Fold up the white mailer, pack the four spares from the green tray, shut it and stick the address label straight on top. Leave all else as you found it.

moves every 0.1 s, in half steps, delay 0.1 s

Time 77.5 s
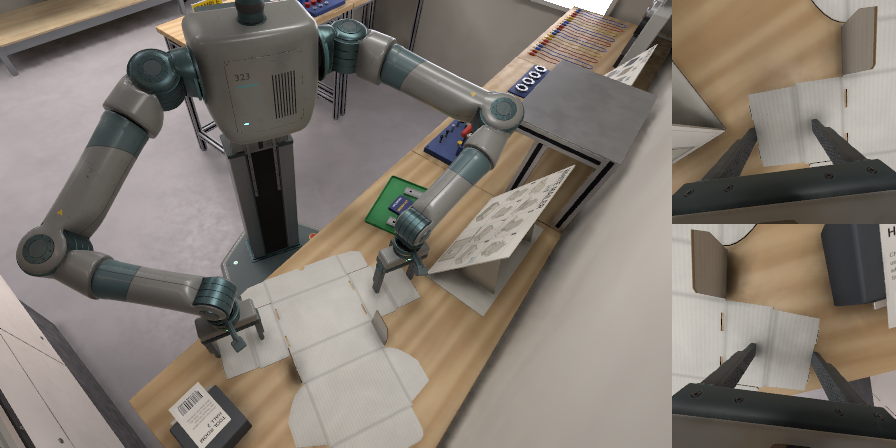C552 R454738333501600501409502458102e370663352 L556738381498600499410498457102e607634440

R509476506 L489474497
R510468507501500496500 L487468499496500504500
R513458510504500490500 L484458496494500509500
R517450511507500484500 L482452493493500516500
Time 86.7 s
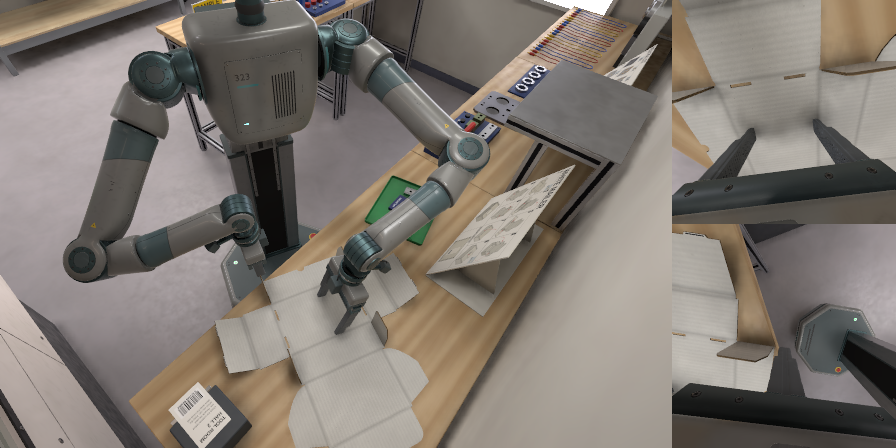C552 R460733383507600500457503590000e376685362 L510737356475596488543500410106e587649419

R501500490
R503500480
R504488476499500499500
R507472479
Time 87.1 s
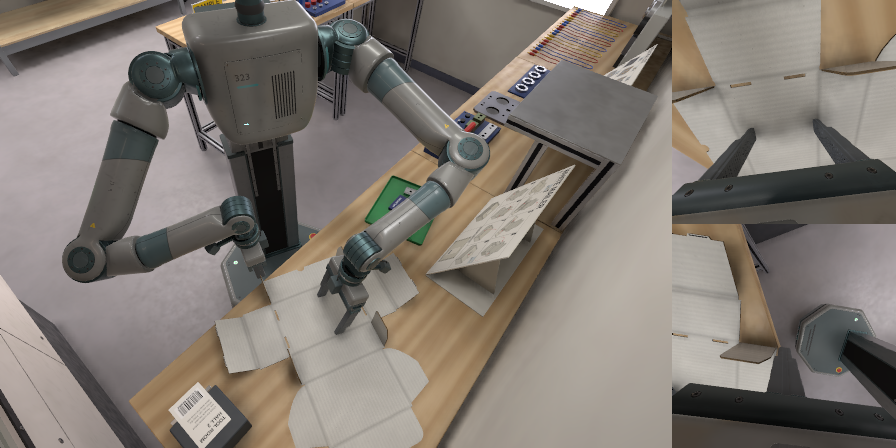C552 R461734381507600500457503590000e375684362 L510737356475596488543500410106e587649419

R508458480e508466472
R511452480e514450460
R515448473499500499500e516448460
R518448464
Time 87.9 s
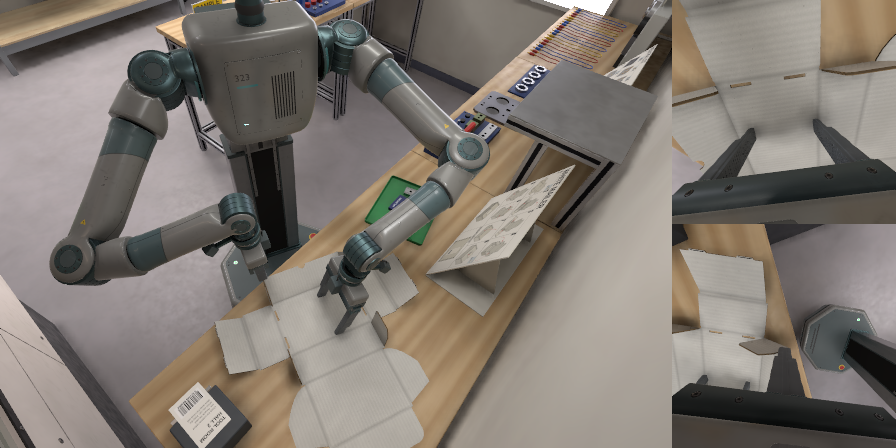C552 R465720372508600500457504590000e379673353 L510737356475596488543500410106e587649419

R534482430496500499500e517462477
R536492429496502499500
R534502427
R533508429 L499516504
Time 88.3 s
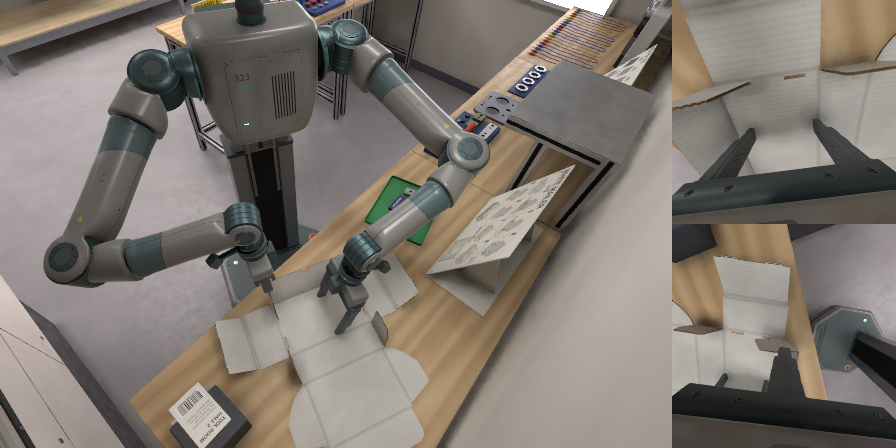C552 R471717361508600498457505590000e382666349 L510737356475596488543500410106e587649419

R529510439497500497500 L500488508501500499500
R523510450 L502452513503500494481
R515506470 L503408520504500493500
L502374527504500490460
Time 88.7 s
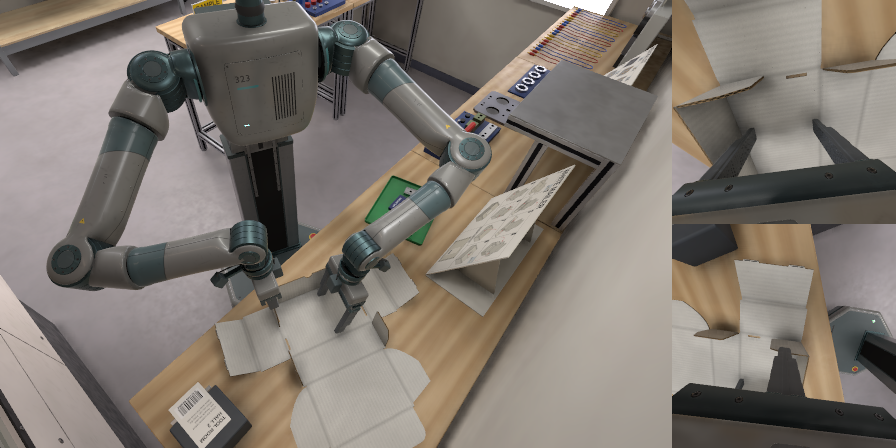C552 R475719351509600498458506590000e385665347 L510734356477597489543500410090e587648419

L495382557505502489474
R500502503 L489410586507502487482
L483456609507500487500e509462503
L481498615507500487493e506486503
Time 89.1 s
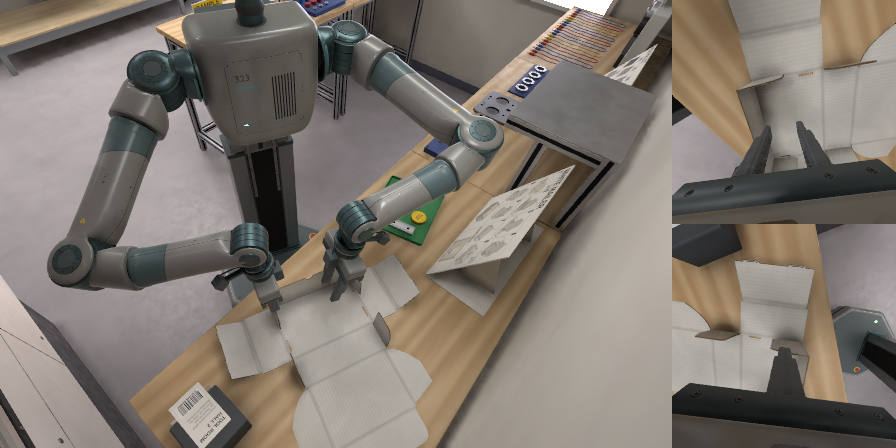C552 R476719350510599497458507590000e385665347 L510717365483598491543500410046e590636418

L486544589e500518503
L491572552504500496491
L496564524
L499540510501500499470
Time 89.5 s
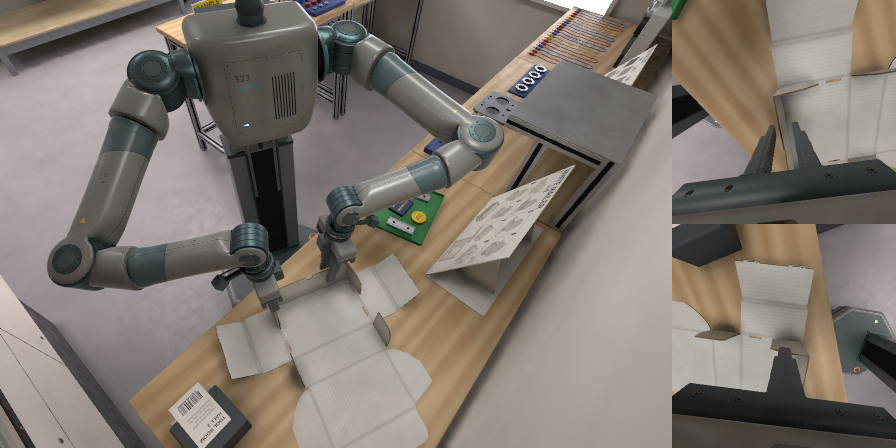C552 R476719350510599497458507590000e385665347 L507723378487599494543500410030e590637419

hold
hold
hold
R501496499 L500508506501502501500
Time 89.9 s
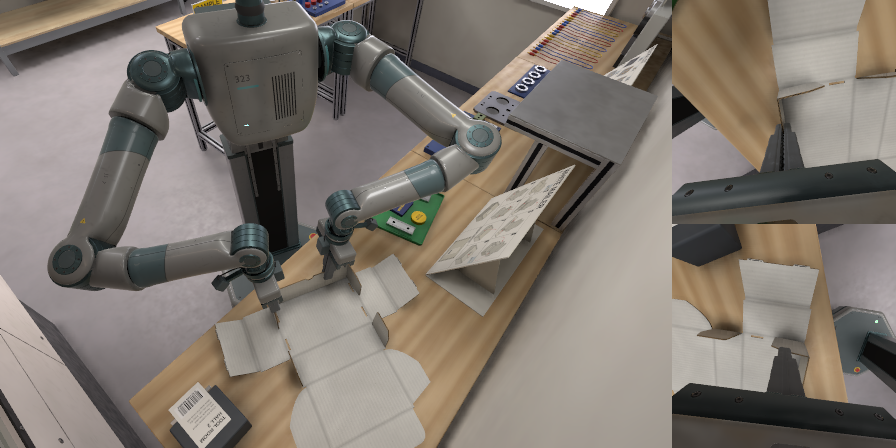C552 R476719350510599497458507590000e385665347 L508725378488599493543499410003e590639419

R510480479501500501500 L499514504
R519464452503500503500 L499522504
R537466416 L499524504
R551478387503500503500
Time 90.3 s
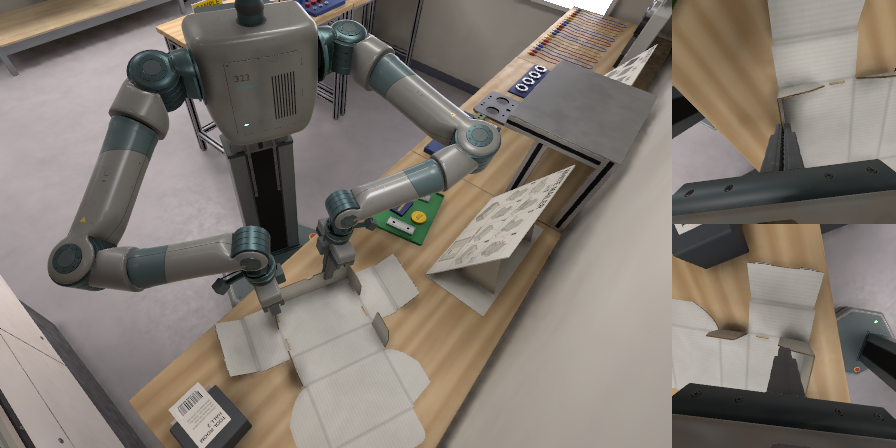C552 R477716346509600498457506590000e387663346 L508725378488599493543498410003e590639419

R562492367
R566498360
R567500356500500500500
R564506359
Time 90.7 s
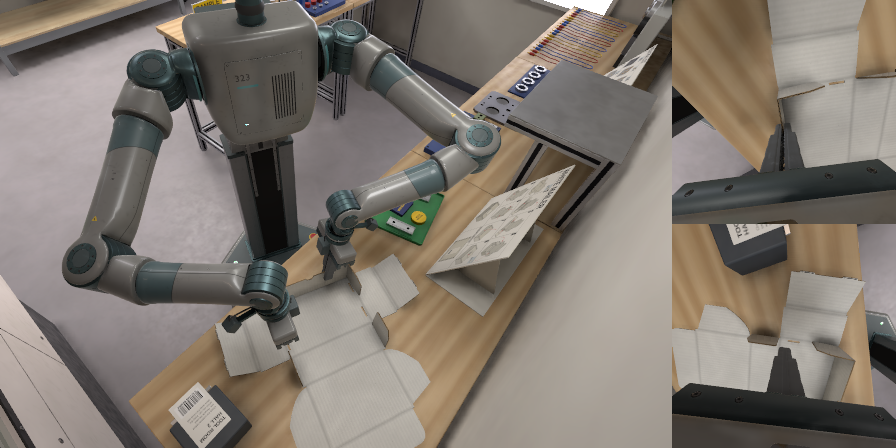C552 R487715325508600500457503590000e397659343 L508726378488599492544499410003e590640419

R556536379
R545568405499500499500
R529596442
R515604470
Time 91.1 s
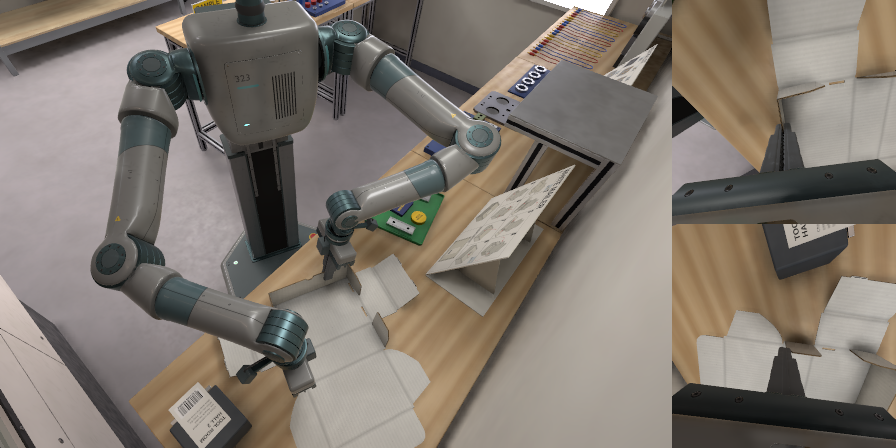C552 R496721307508600501457502590000e412656342 L508726378488599493543499410003e590640419

R506580491
hold
hold
hold
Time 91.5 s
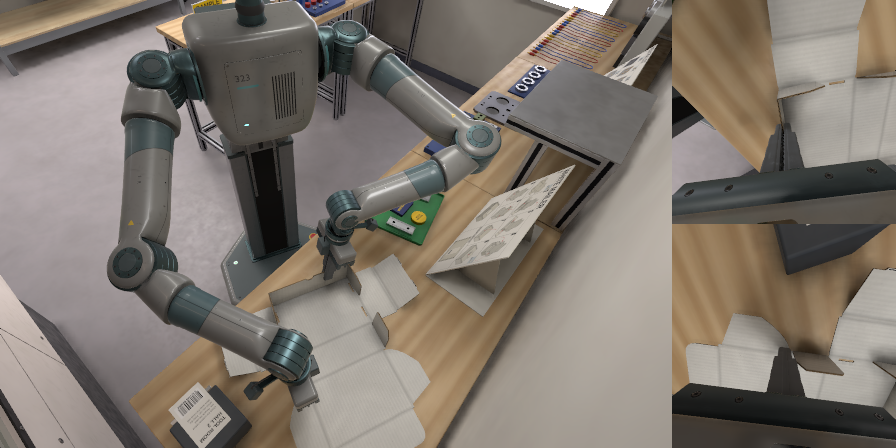C552 R497732304508600500457503590000e416661344 L508726378488599493543499410003e590640419

hold
hold
R499504504500498500500
R497504509
R495490514497498500500
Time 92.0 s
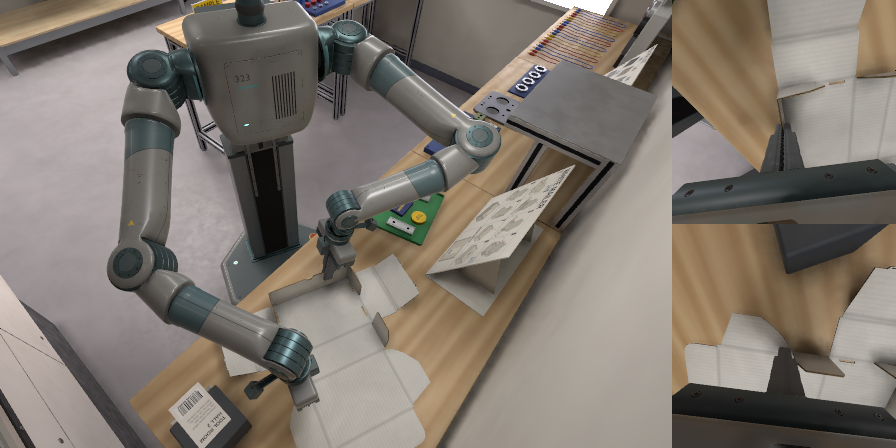C552 R497733304508600500457504590000e416662344 L508726378488599492543499410003e590640419

R493472516496500499500
R490458519494500497500
R489452520493500496500
R486448529490500496500
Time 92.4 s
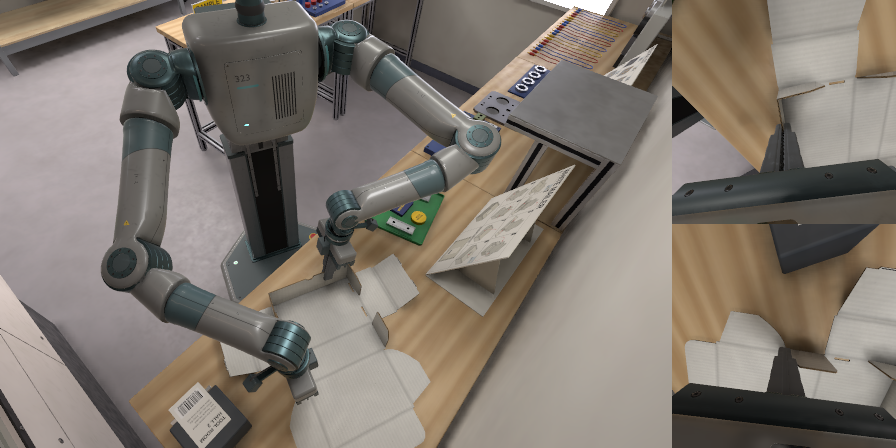C552 R496730306509600498457506590000e413661344 L508726378488599493543499410003e590640419

R484446537489500495500
R480448550487500493500
R475452557487502493500
R471462564487502493500
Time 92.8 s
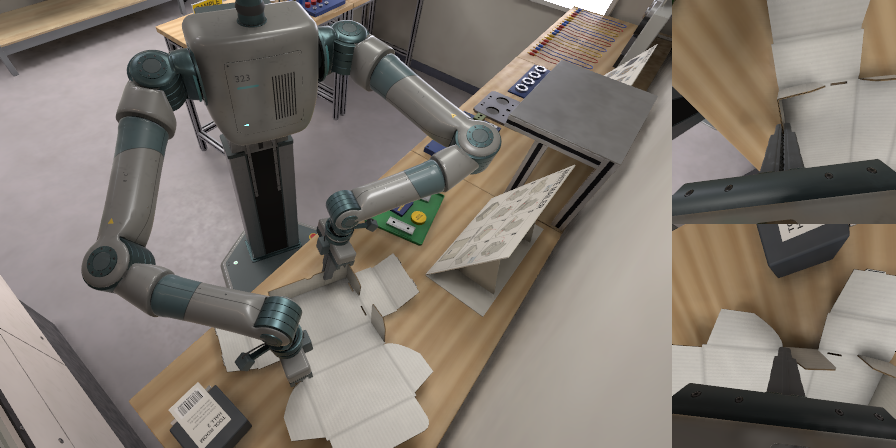C552 R494722311512599491457514589000e405659343 L507726378487599493542499409003e590640419

R470472568487502493500
R467484571487500493500
R467494571487500493500e446522515
R470502566490500493500
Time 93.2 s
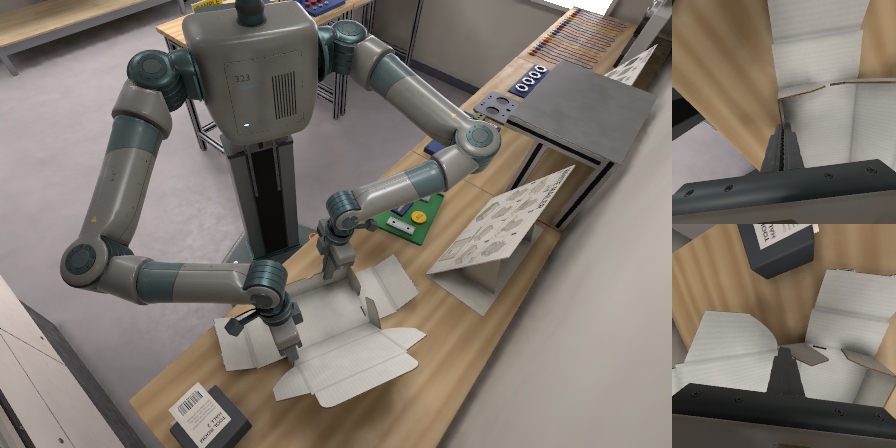C552 R489717321516597482459523588000e395660344 L507726378487599493542499409003e590640419

R471510558491500494500
R478516546493500496500
R482518538
R484518534507500507500
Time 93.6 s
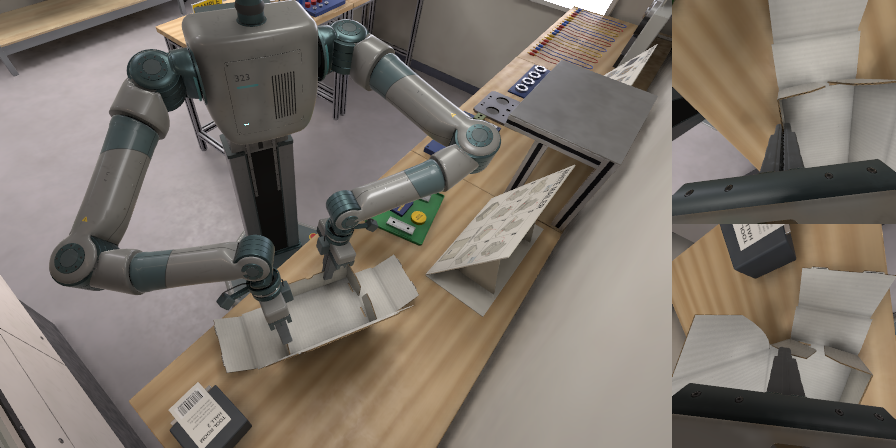C552 R485717330519595475460531586000e387663346 L507726378487599493542499409003e590640419

R484516534520500517515
R482514536527498521500
R482510538530498521526
R482504538529498517500
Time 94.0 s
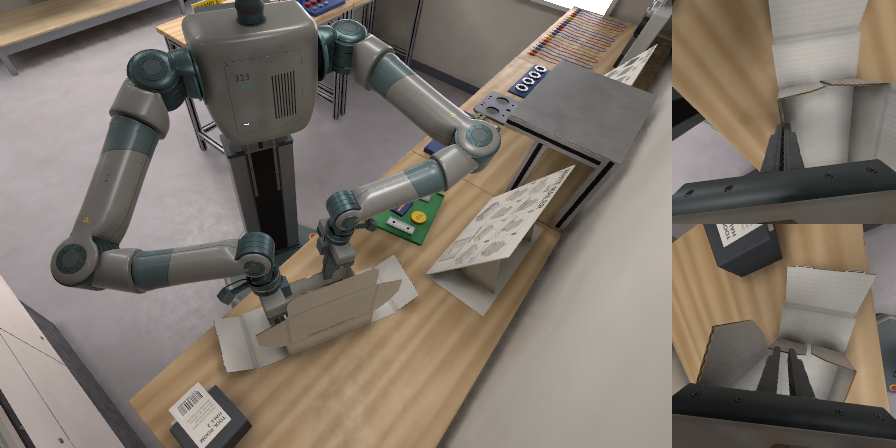C552 R482719335514597481458523588014e389663346 L507726378487599493542499409003e590640419

R484500537527498515519
R485502530524500512500
R489508523519500510500
R493514513513500507500
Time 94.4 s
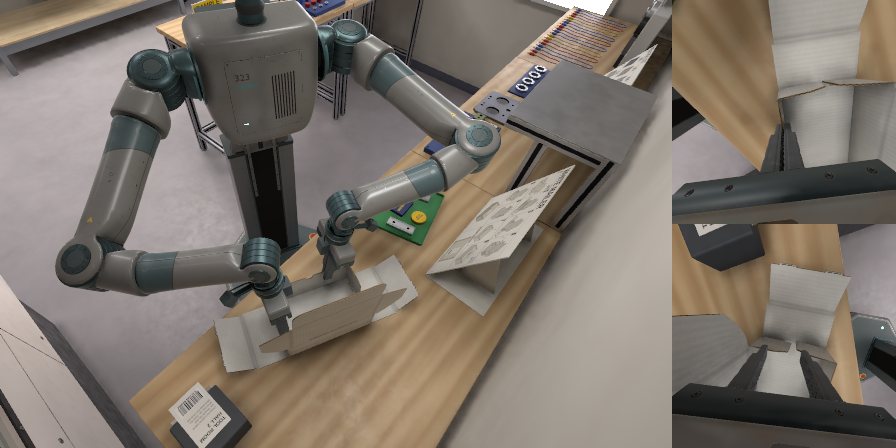C552 R480720340506600496456506590060e392662345 L507726378487599493542499409003e590640419

R495520511
hold
R496520507
R497520506
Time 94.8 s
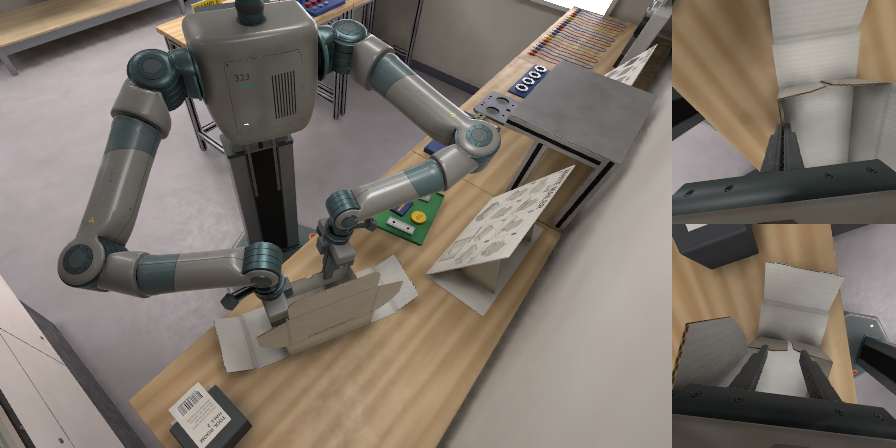C552 R479720341504600500456502590058e392662345 L507726378488599493542499409003e590640419

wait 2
L501510501
L501502501503498500522
L500500503
hold
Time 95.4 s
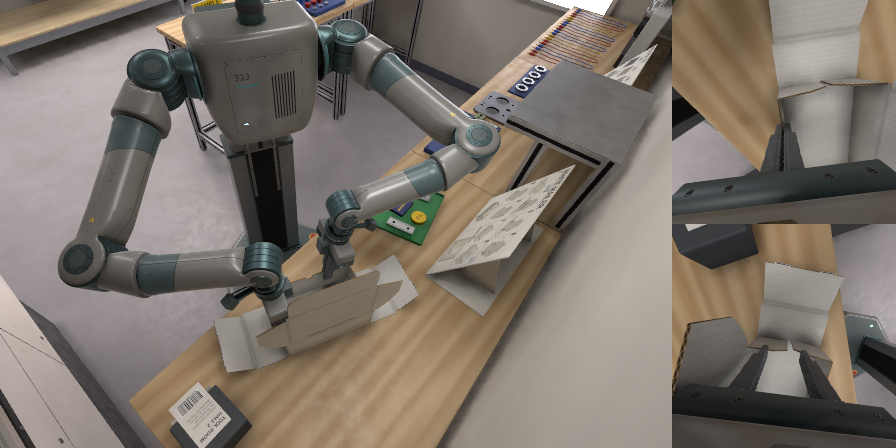C552 R479720342503600500456502590058e393662345 L507726379488599493542499409014e590640419

hold
L499490501
L500462500
L503432500
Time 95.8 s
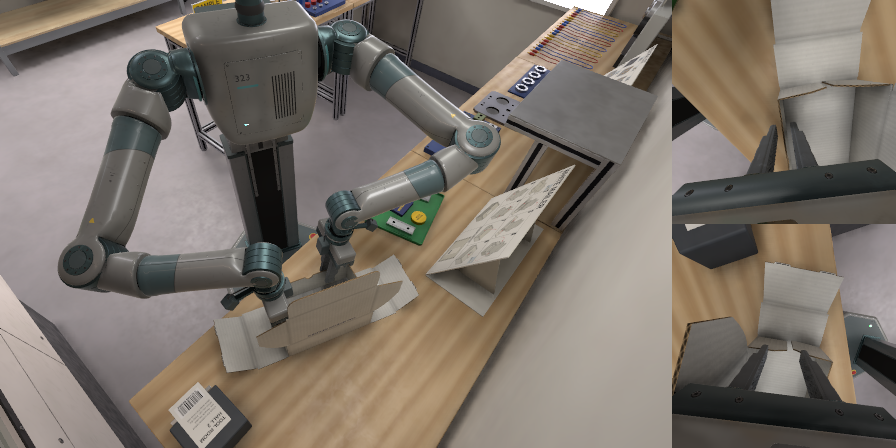C552 R479720342503600500456501590058e393662345 L507726379488599494542500409025e590640419

L514410503499500499500
L533408509496500496497
L574432521491500492500e550440549
L614462532488500486500
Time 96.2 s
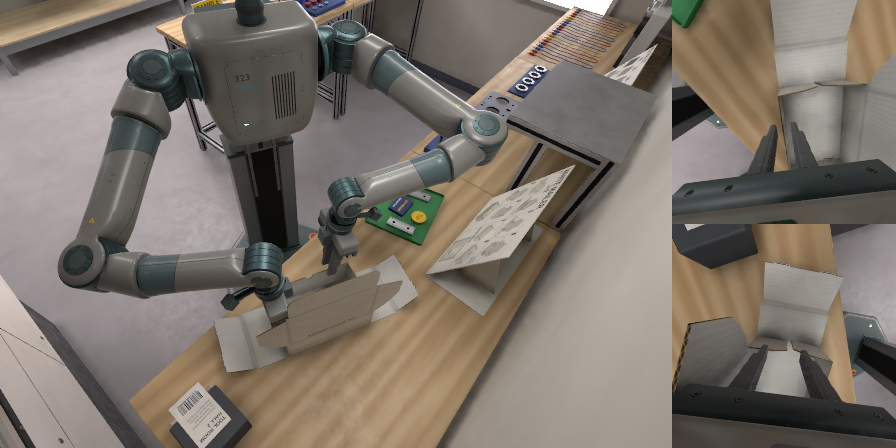C552 R479720342503600501456501590058e393662345 L509714379488599493543498410025e592633420

L643490536486500483488
L658504536486500483478
L660516533488500486500e578494629
L662522529491500489500e571498630
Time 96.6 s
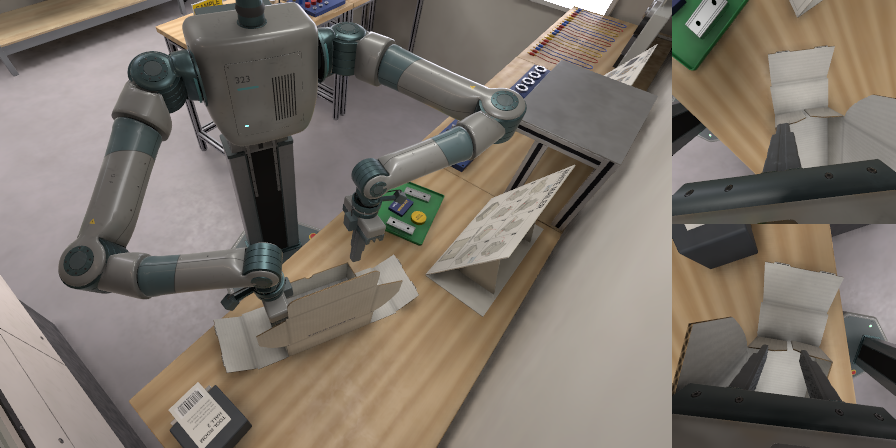C552 R479720342503600501456501590058e393663345 L529710384496599485542488410000e604627435

L660530527493500490500e560504631
L655542524493498490500e550508621
L626566519e534524594
L589592514496500496500
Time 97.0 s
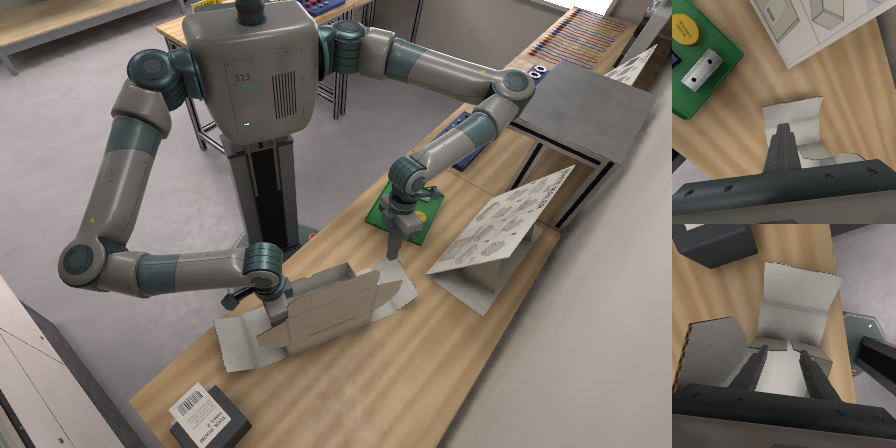C552 R479720342503600501456501590059e393662345 L555714388501598480541482411000e615627456

L551600508
L523592502497500500500
L494562494496500504500
L474530489496500513500
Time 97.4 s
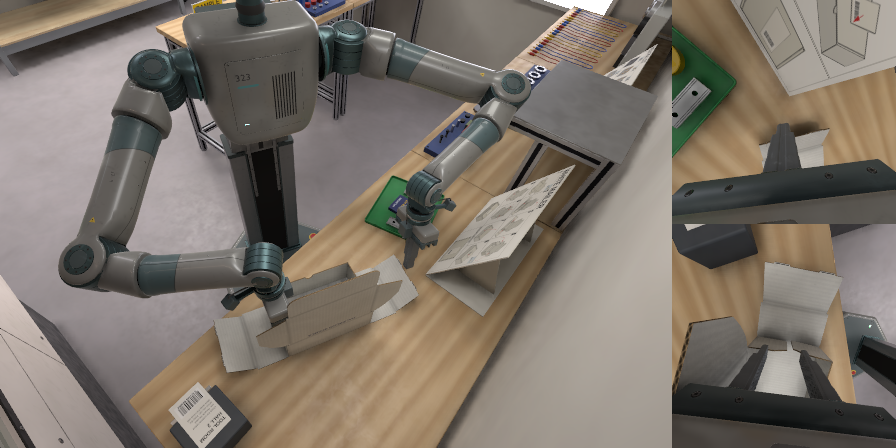C552 R479720342503600501456501590058e393662345 L566729389502598479541480411000e617634464

L462502482495500528500
L457488481494502541500
L456480479491502544500e509496531
L456480479491502538500e506500523
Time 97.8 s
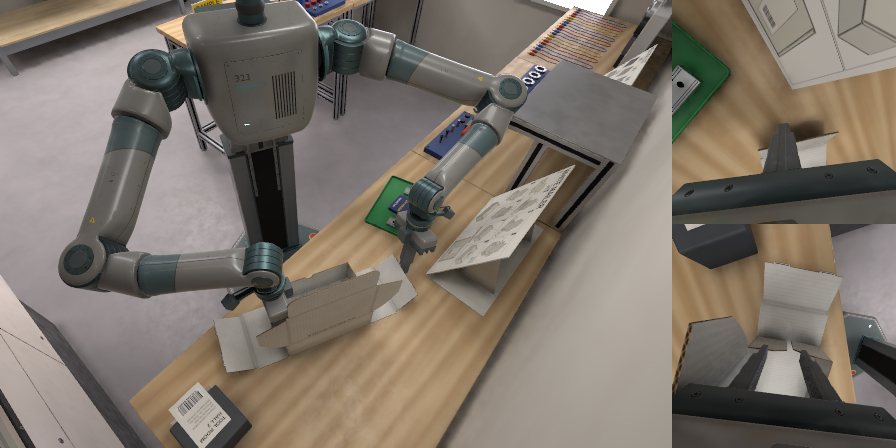C552 R479720342503600501456501590058e393662345 L562732388490597477543483411000e617637466

L462494482491500527500
L470512485495500517500
L474530489
L476536490
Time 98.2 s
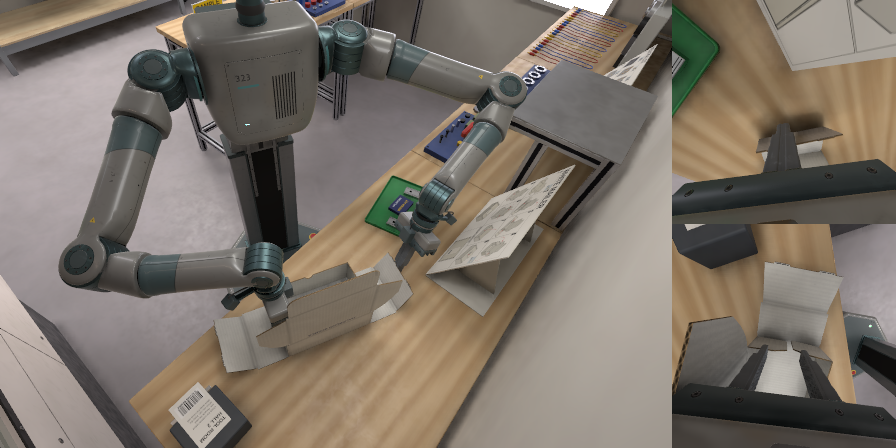C552 R479720342503600500456501590058e393662345 L556731385474593473545487412000e618638468

L476530490499500501500
L480516492
L483498492497508497500
L483482492494516494500
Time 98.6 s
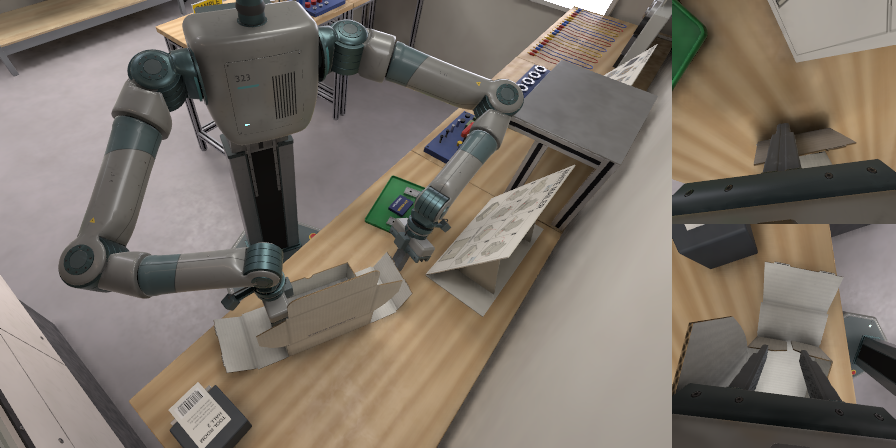C552 R479720342503600501456501590058e393662345 L552736383472592472545487412000e617641466

L479466490490532490500
L473454488486548486500
L459440482480564481500e494464463
L442434477477576478500e491458452
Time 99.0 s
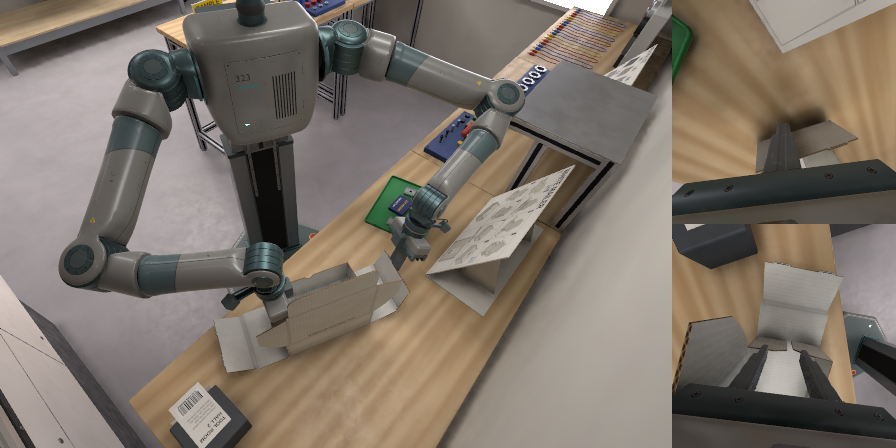C552 R479720342503600500456501590058e393662345 L550732382472592472532481407000e617639464

L430436471474584478500e485458441
L425442469471588478500e482464441
L430456469470588479500e482474447
L440470470469588481510e485482458
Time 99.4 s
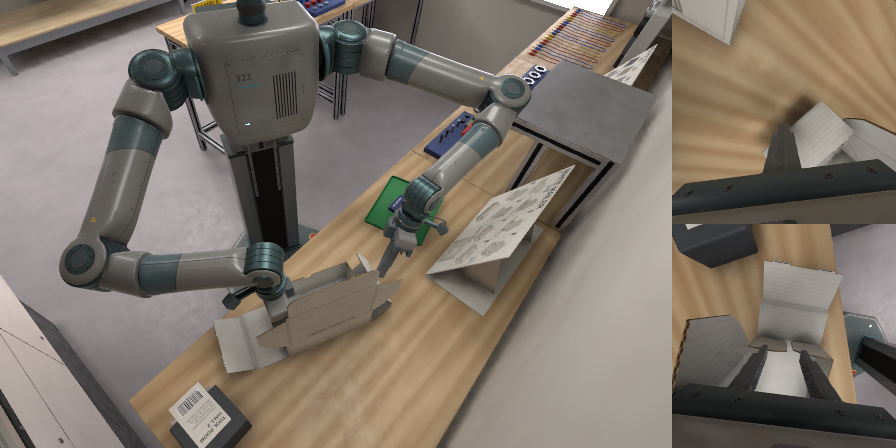C552 R480720342503600500456501590058e393662345 L542721378472591471488467406000e615632457

L459484474467588482500e488486469
L473492474464586482527e493492482
L480500475462578482500e494500489
L481502473462568482515e496504490
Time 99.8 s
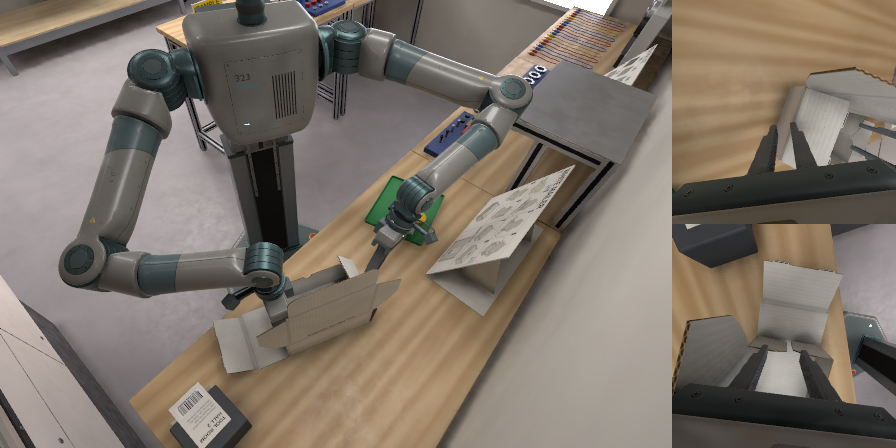C552 R479720342503600501456501590058e393662345 L535717373467589470444455430035e613630451

L476504474466548484500e494508486
L471502472473530488500
L473500479483516495500
hold
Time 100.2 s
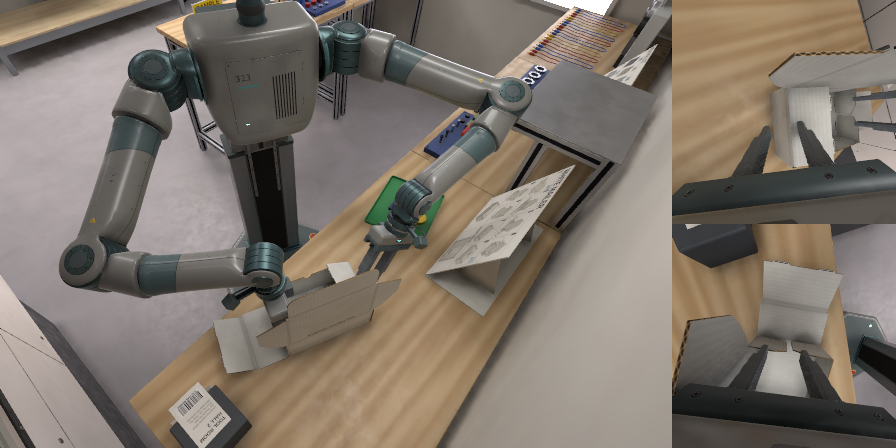C552 R479720342503600501456501590058e393662345 L532718369464586463423451460050e612630450

hold
hold
hold
L486508495497494497500
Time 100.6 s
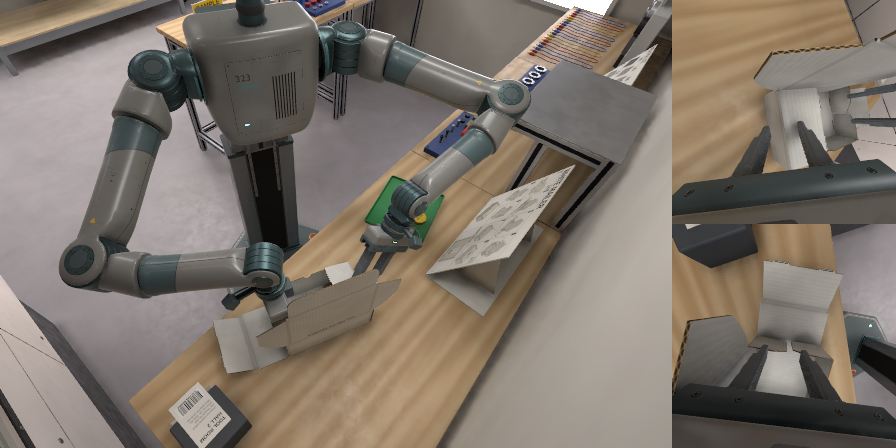C552 R479720342503600501456501590058e393663345 L530718368464585461421450465050e612631449

L474516489494490494495
L473532491493490487500
L480546492495490479500
L487554496497490466500
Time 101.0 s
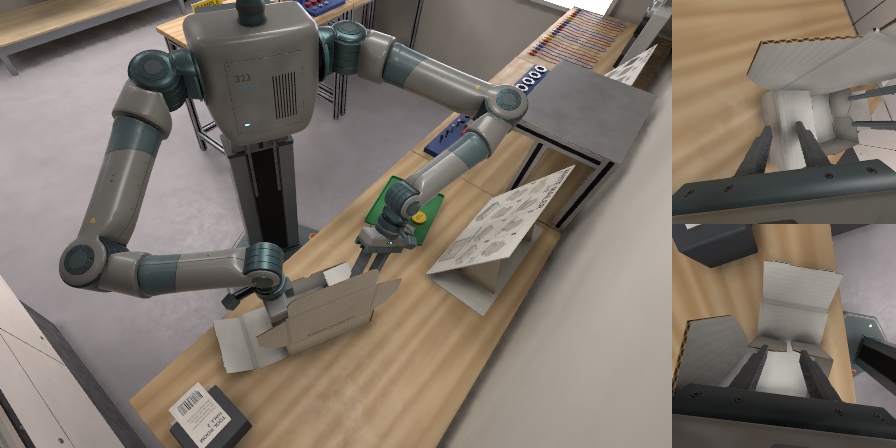C552 R479720342503600501456501590058e393663345 L528720367467584458421451464045e611635447

L491558497499490455500
L494558497498490445500
L497552497496490441497
L503540500495492442500
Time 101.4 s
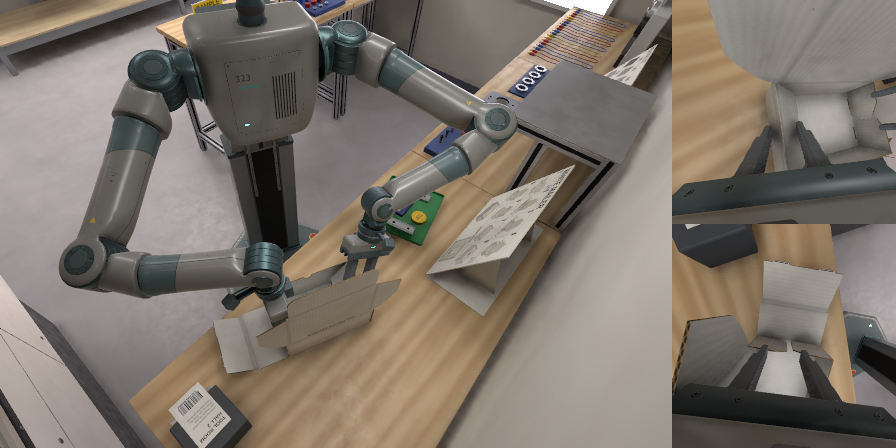C552 R479720342503600501456501590058e393663345 L526729366487589456414468460046e604641436

L506526503495494448489
L513512504498496459500
L514506505502498472490
L516502507503498483490
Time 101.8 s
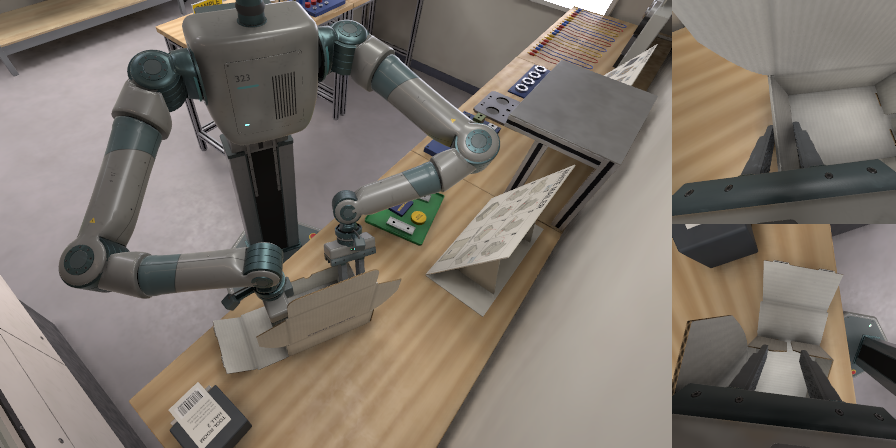C552 R479720342503600501456501590058e393663345 L527733366515587453409493458034e592646423

L514496505501498493490
L514494505500498497490
L509494503501500499490
L507496501501500499491
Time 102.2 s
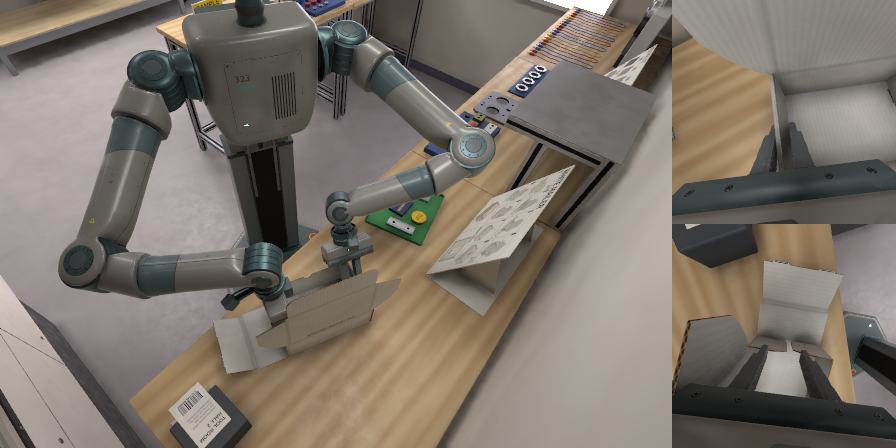C552 R479720342503600501456501590058e393663345 L528734367521587454409500458019e590646421

L504498501500500500493
L503498500500500500493
L501498501500500500494
L500498500500500500495
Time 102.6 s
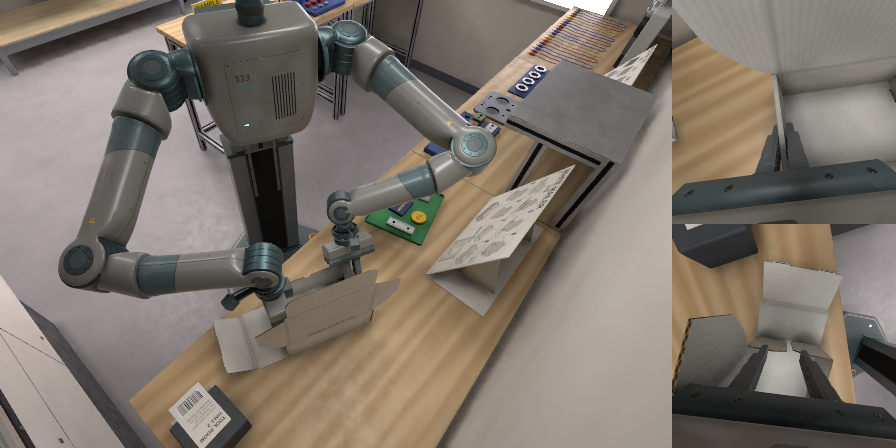C552 R479720342503600501456501590058e393663345 L529733368521587455409500458011e591645421

L500498500500500500495
L500498500499500501495
hold
L499498499499500501500
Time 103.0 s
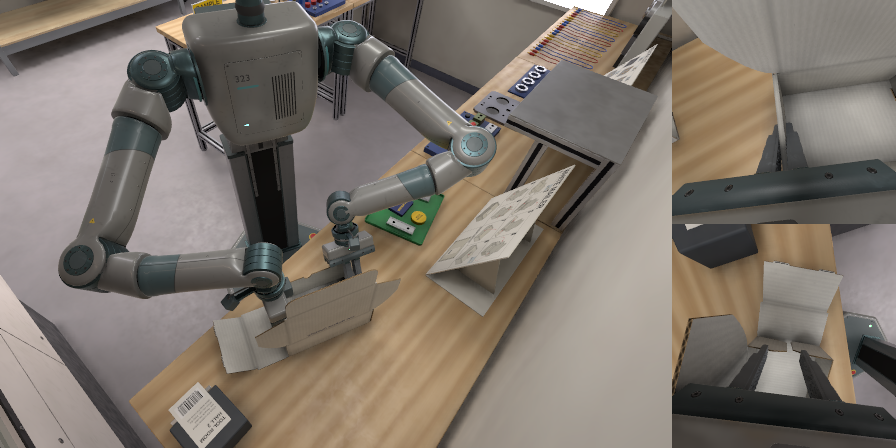C552 R479720342503600501456501590058e393662345 L529733368522587455409501458009e590645421

Le499496499
hold
hold
R499488510501496499500
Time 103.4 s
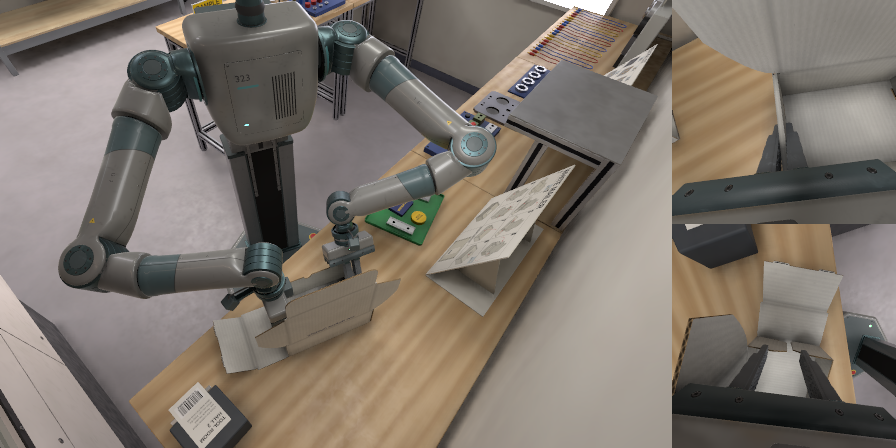C552 R479720342503600501456501590058e393662345 L529733368522587455410501457009e590644420

R503458517500488497500
R527446524497466494500
R551444527491446492489
R571462530490430490500
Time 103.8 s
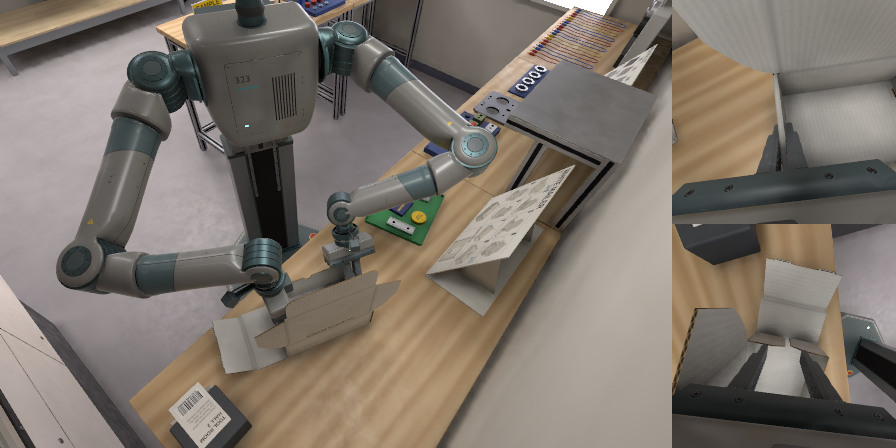C552 R480716343504600501450501587060e393661344 L529733367522587455409500458009e590644421

R580476530490424490488
R582484527489422489500
R582488527489422489491
R584488528489420489500
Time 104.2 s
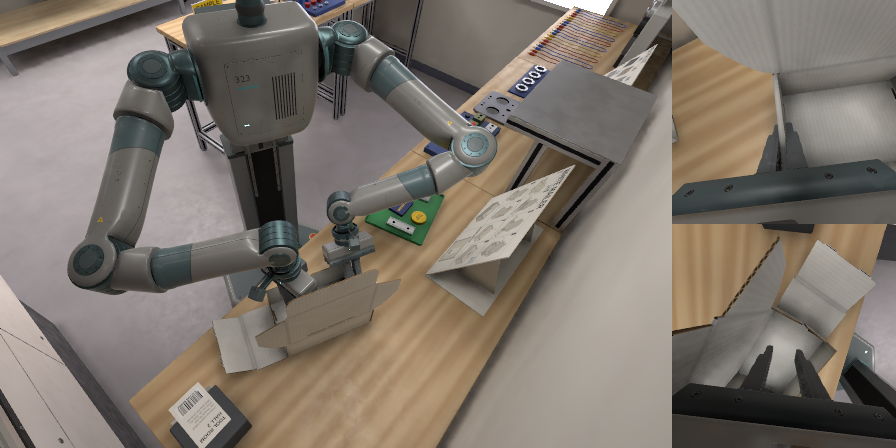C552 R492711348510600498421509561041e402658343 L529733367522587455409500458009e590644421

R584488528489420489492
R584490531489420489500
R584488531489422489491
R584490531489422489500
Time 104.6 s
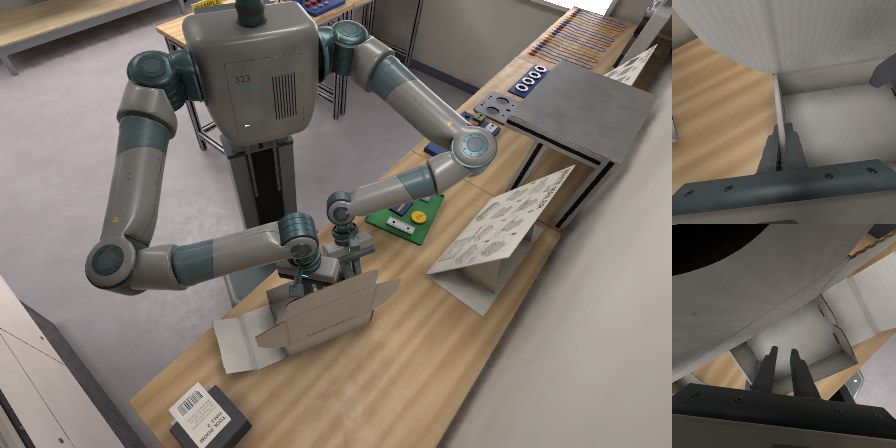C552 R505710352517599498404517520024e411656342 L529733367522587455409500458009e590644421

R587494531489422489493
R592510534489428489500
R598526534490436490494
R587544531493456493500
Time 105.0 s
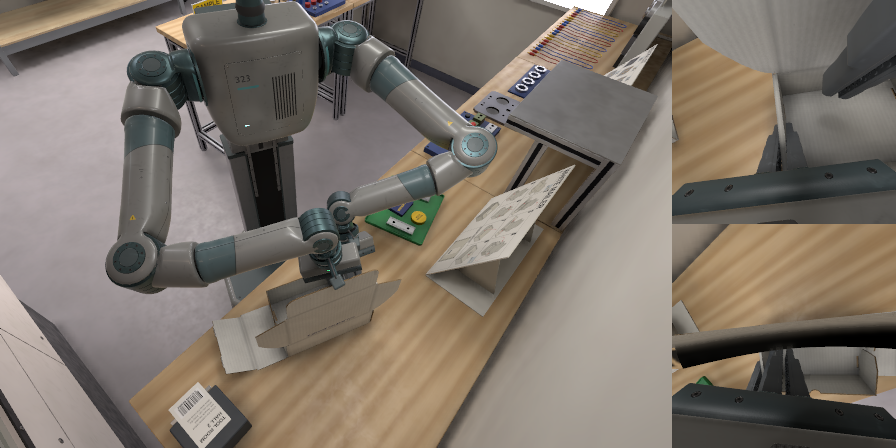C552 R519709356522597500405522477006e421654342 L529733367522587455409500458009e590644421

R568550524
R541548515 L499504501
R520540508 L497512503
R506536506 L497518503
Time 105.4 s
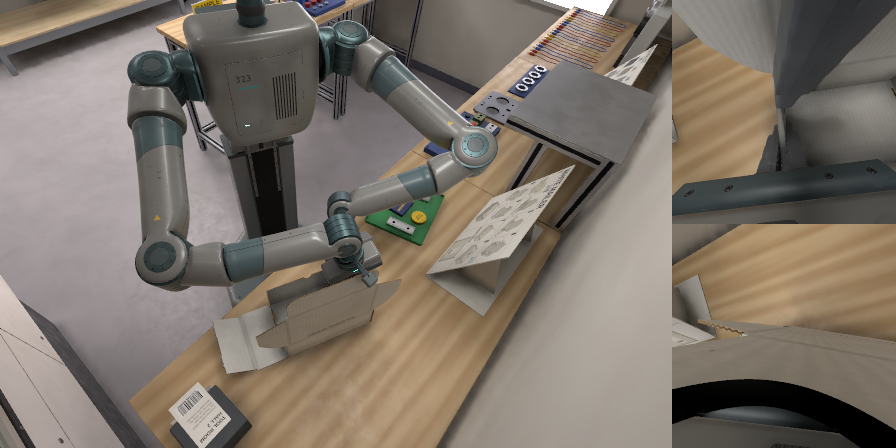C552 R532716360525597502412523459000e431657345 L530734367521587455409500458009e590644421

R501538504 L496520501
R501548504 L496526501
R500556503 L496530501
L496530501
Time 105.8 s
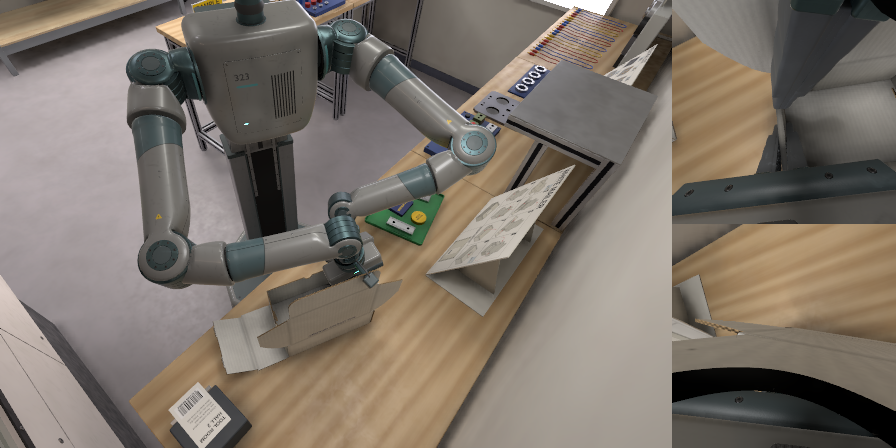C552 R532718360526597502412524459000e431658346 L530734367521587455410500457009e591645421

hold
R501554504
hold
hold
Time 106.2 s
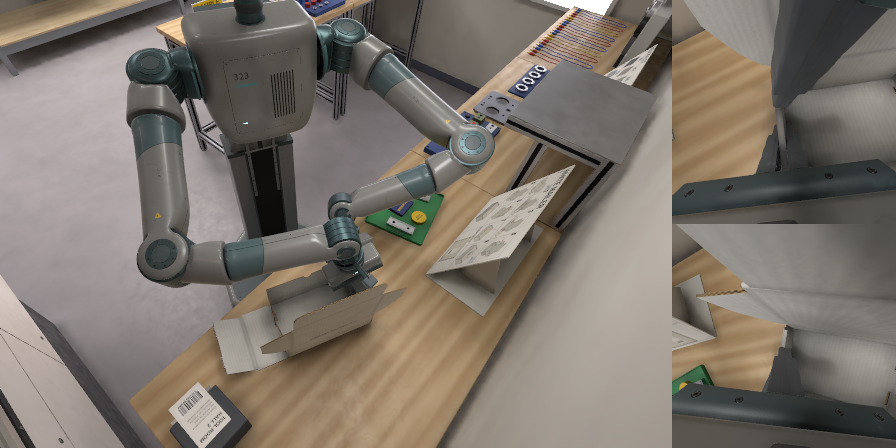C552 R532718360527596502412525459000e431659346 L530735367521586454409499458009e591646422

hold
hold
hold
L497520500
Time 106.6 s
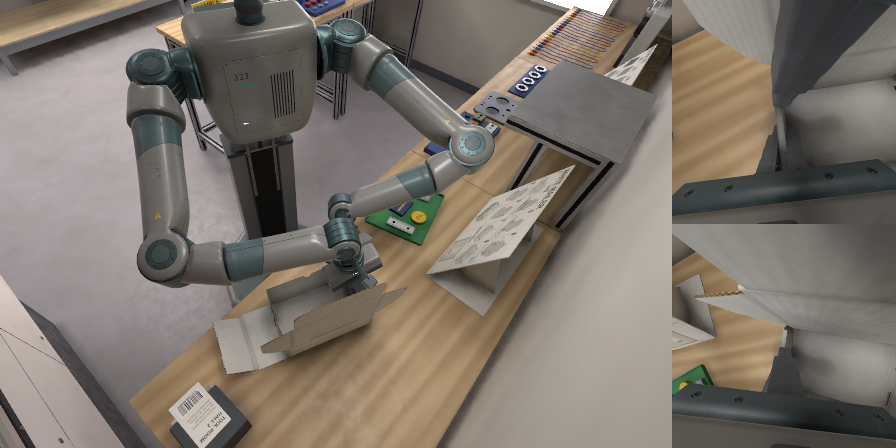C552 R532718360527596503413525459000e431659346 L530736367521586454409499458010e591646422

hold
hold
hold
hold
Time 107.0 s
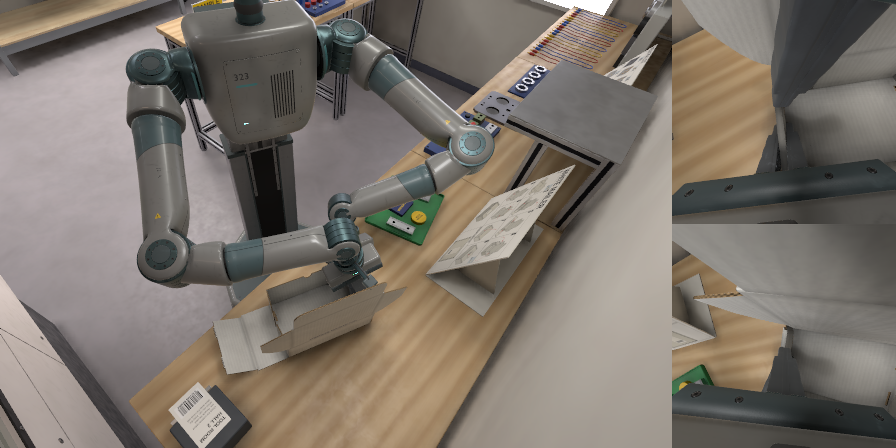C552 R532718360527596503413525459000e431659346 L530736367521587454409500458009e591646422

hold
hold
hold
hold
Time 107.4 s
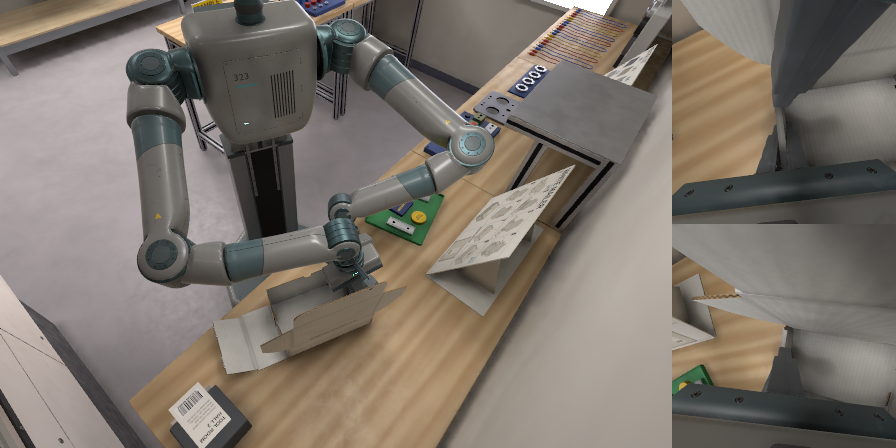C552 R532718360526596503412525459000e431659346 L530736367521587454409499458009e591646422

hold
hold
hold
hold
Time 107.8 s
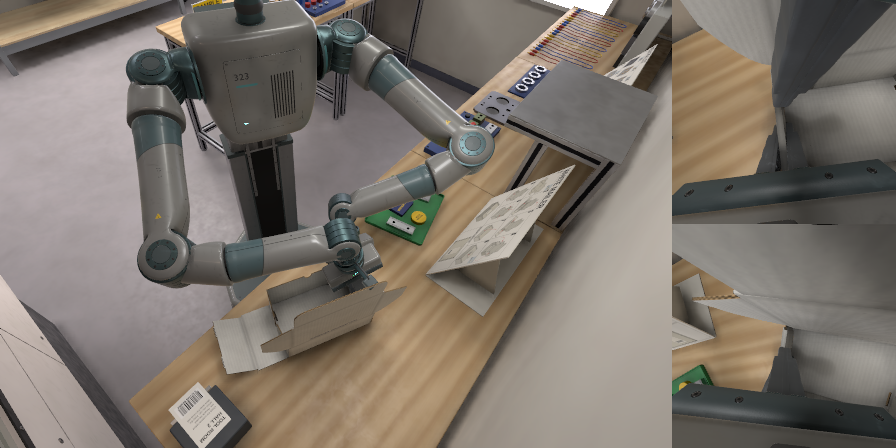C552 R532718360526596503412525459000e431659346 L530736367521586454409499458009e591646422

hold
R496510504 L497518500
R486472503500504503500 L497520500
R453440494500516503500
